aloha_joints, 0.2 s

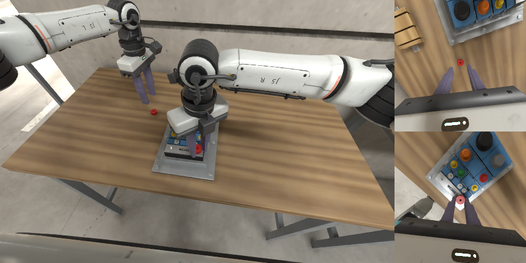R joints 88 9 -88 97 -91 92 52, 392 28 88, 0 0 -100, 58 -81 0, 26. L joints 95 26 -101 55 -81 86 -75, 608 236 91, 0 -1 -100, -97 23 0, 43. Torso joints 370. Base. Head 5 52. Camera 145 7 482, 62 6 -78, 10 -100 0
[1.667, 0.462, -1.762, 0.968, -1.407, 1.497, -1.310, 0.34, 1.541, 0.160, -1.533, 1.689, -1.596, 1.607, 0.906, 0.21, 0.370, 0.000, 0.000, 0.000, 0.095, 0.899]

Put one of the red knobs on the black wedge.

[1.667, 0.462, -1.762, 0.967, -1.407, 1.497, -1.311, 0.34, 1.536, 0.155, -1.530, 1.687, -1.602, 1.610, 1.385, 0.13, 0.370, 0.000, 0.000, 0.000, 0.095, 0.899]
